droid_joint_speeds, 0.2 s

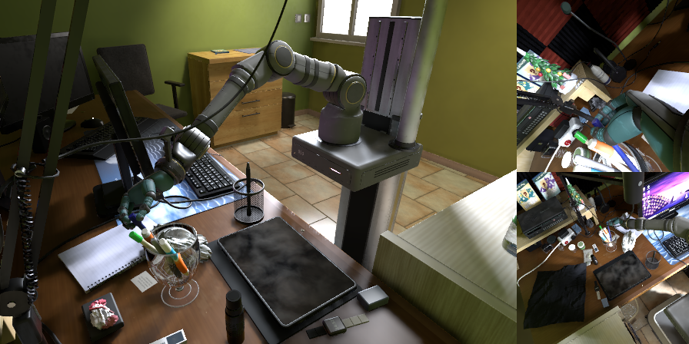R joints 10 62 26 66 104 14 -32, 738 165 186, 41 90 -17, 79 -44 -43, 9, tips 13 28 104, 18 49 105, 4 50 105. Torso joints 512. Camera 799 670 519, -48 -75 -46, -84 54 0

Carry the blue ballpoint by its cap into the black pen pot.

[-0.30, -0.14, -0.48, -0.44, -1.21, 0.19, 1.65, 1.00, 0.000, 0.000, 0.000, 0.000, 0.000, 0.000, 0.000, 0.000, 0.000, 0.000]
